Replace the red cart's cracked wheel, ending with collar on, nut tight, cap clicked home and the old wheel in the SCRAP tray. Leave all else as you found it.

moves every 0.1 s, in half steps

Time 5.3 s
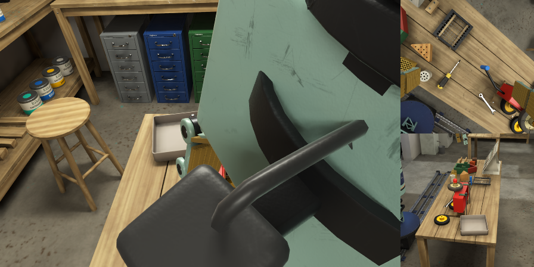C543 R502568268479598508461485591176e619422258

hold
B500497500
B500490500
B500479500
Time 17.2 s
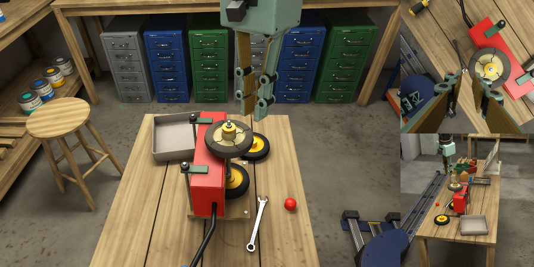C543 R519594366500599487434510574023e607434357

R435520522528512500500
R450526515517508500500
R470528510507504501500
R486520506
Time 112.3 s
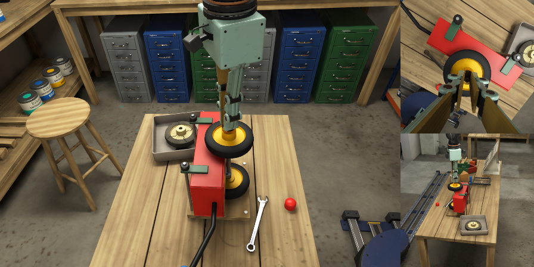C543 R508606370500600500477500597012e594442355

R500502500500552500500
R500502500500520500500
hold
hold
R500502500500500500510
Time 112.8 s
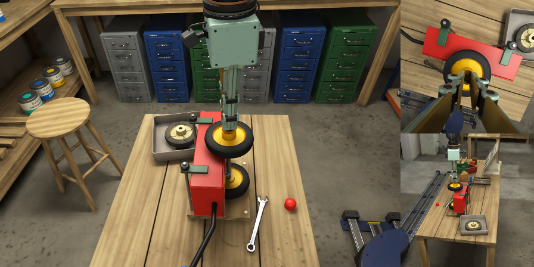C543 R508606370500600500494500600012e594442355

hold
hold
hold
hold
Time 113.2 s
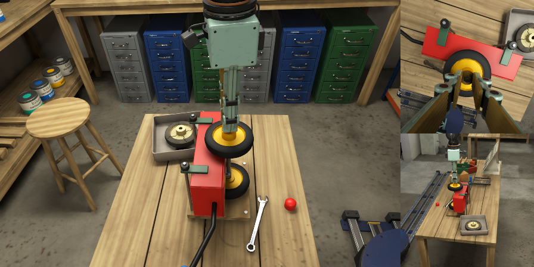C543 R508606370500600500494500600022e594442355

hold
R500500500500486500500
R500500500500454500500
R500500500500428500500
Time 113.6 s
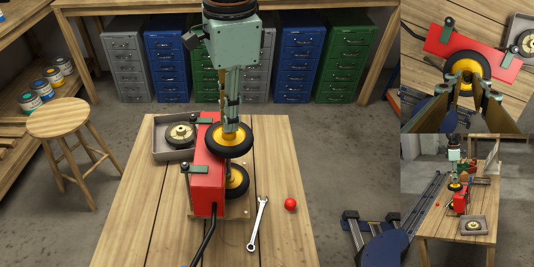C543 R508606370500600500479500598022e594442355

R500500500500418500500
R500500500500418500500
R500500500500418500500
R500500500500418500500
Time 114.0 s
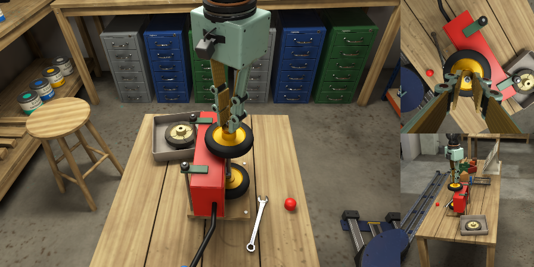C543 R508606370500600500425500567022e594442355

R500498500500418500500
R500498500500418500500
R500500500500418500500
R500500500500420500500
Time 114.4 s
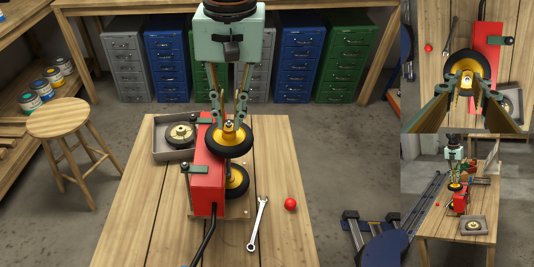C543 R508606370500600500401500511022e594442355

R500500500500418500500
R500500500500418500500
R500500500500418500500
R500500500500418500500
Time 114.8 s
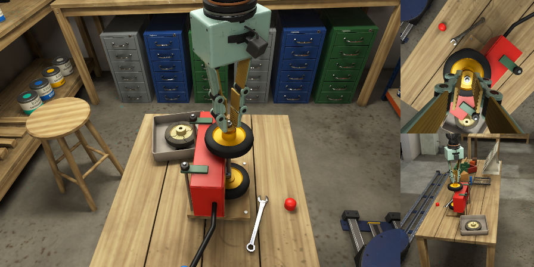C543 R508606370500600500413500451022e594442355

R500500500500418500500
R500500500500418500500
R500500500500420500500
R500498500500420500500
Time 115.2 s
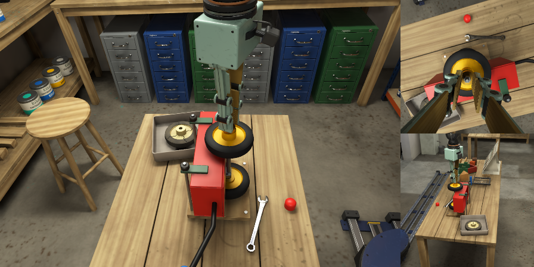C543 R508606370500600500451500413022e594442355

R500500500500418500500
R500500500500418500500
R500500500500418500500
R500500500500418500500
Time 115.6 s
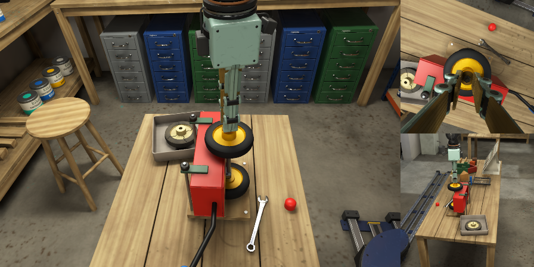C543 R508606370500600500519500402022e594442355

R500498500500420500500
R500500500500418500500
R500500500500418500500
R500500500500418500500
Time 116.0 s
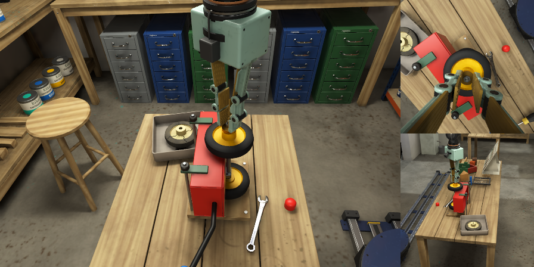C543 R508605370500600500573500431022e594442355

R500500500500418500500
R500500500500420500500
R500500500500418500500
R500498500500418500500
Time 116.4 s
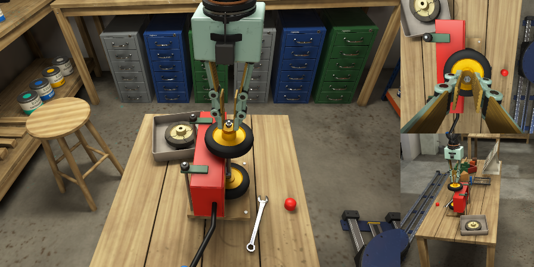C543 R508605370500600500599500487022e594442355

R500498500500418500500
R500500500500418500500
R500500500500420500500
R500500500500444500500
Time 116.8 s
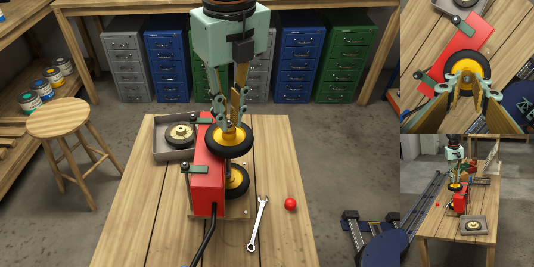C543 R508605370500600500588500547022e594442355

R500500500500476500500
hold
R500500500500502500478
hold
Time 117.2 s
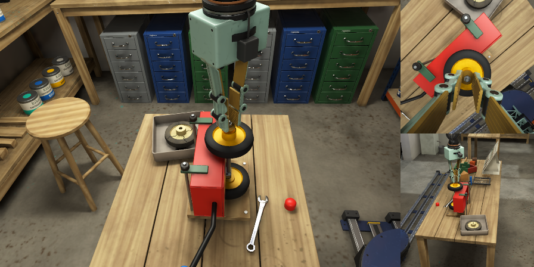C543 R508605370500600500583500556022e594442355

hold
hold
hold
R500500500500524500500
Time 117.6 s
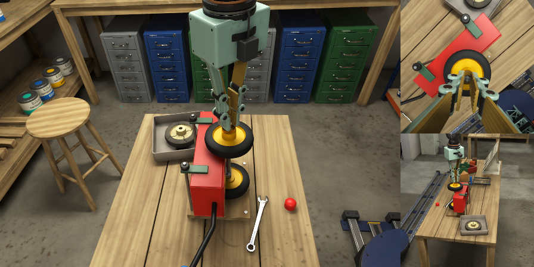C543 R508605370500600500583500556012e594442355

R500500500500558500500
R500500500500578500500
R500500500500582500500
R500500500500580500500
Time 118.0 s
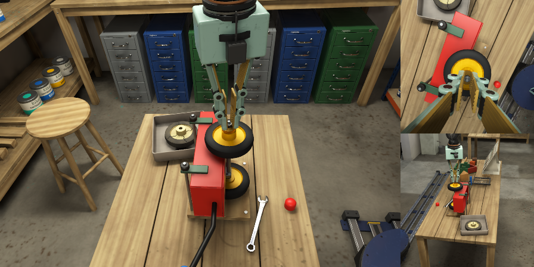C543 R508605370500600500600500507012e594442355

R500500500500582500500
R500500500500582500500
R500500500500582500500
R500500500500582500500
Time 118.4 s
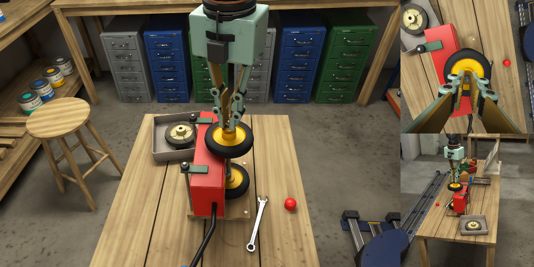C543 R508605370500600500585500448012e594442355

R500500500500582500500
R500500500500582500500
R500500500500582500500
R500500500500580500500
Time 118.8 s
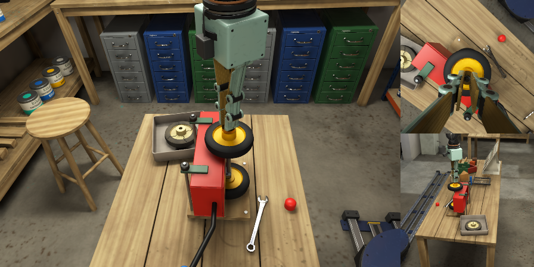C543 R508605370500600500538500408012e594442355

R500500500500582500500
R500500500500582500500
R500500500500582500500
R500500500500582500500
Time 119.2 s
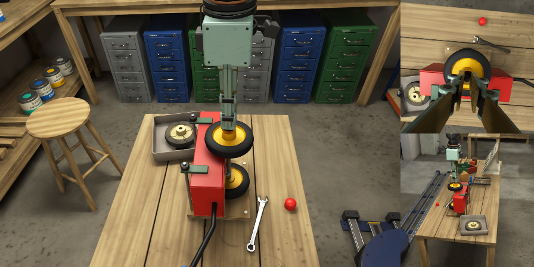C543 R508605370500600500477500403012e594442355

R500500500500582500500
R500500500500580500500
R500500500500582500500
R500500500500582500500
